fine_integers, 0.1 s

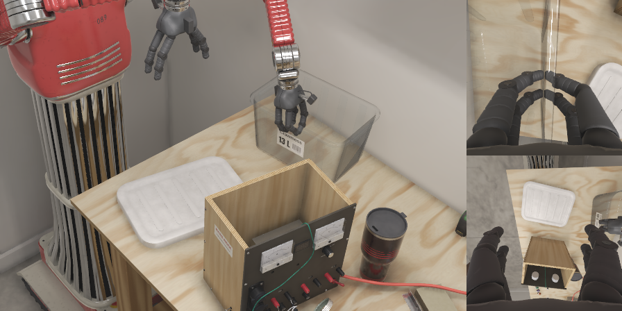R 471 33 1399, 0 0 -100, 0 100 0, 126, tips 18 -74 147, 18 74 147, -18 74 147, -18 -74 147. L 563 386 1062, 21 3 -98, 14 -99 -1, 0, tips 18 6 145, 18 -7 146, -18 -7 146, -18 5 145. Camera 1563 -811 2309, -54 52 -66, 67 75 4
47051,3271,139872,-13,-31408,0,12610,1842,-7381,14668,1842,7363,14674,-1842,7363,14674,-1842,-7362,14674,56327,38555,106198,-30970,-2131,-3261,0,1842,611,14467,1842,-676,14555,-1842,-719,14556,-1842,508,14504

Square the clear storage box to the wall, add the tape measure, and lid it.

47022,3306,139878,-12,-31418,3,12610,1842,-7381,14669,1842,7362,14674,-1842,7362,14674,-1842,-7362,14675,55648,38564,106190,-31085,-1951,-3305,0,1842,-2050,12795,1842,3238,11554,-1842,3264,11569,-1842,-3180,11710
